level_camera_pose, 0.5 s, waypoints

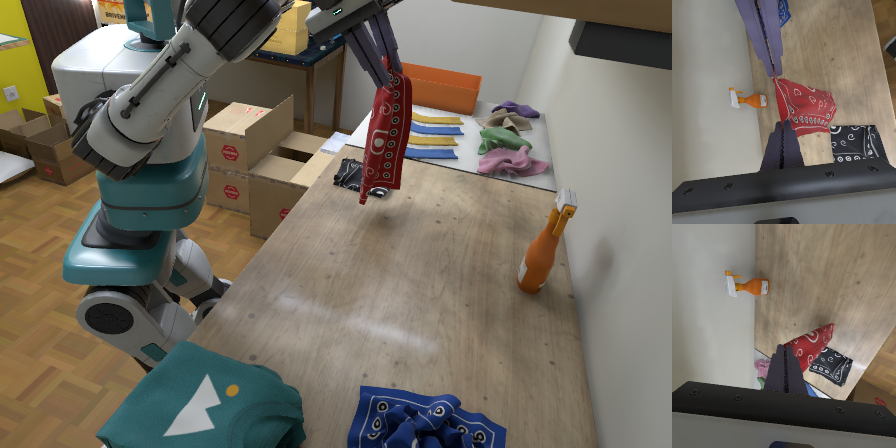R 110 250 839, 60 80 7, -78 56 27, 3. L 146 254 942, 41 79 -46, -78 57 28, 2. Base. Camera 1466, 5 58 81, 100 -9 0
R527563460560580507422556527003 L537564485541579454422557528002 B500500500

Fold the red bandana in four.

R528563461560580505422556527001 L537563489541579454422557527000 B500500486
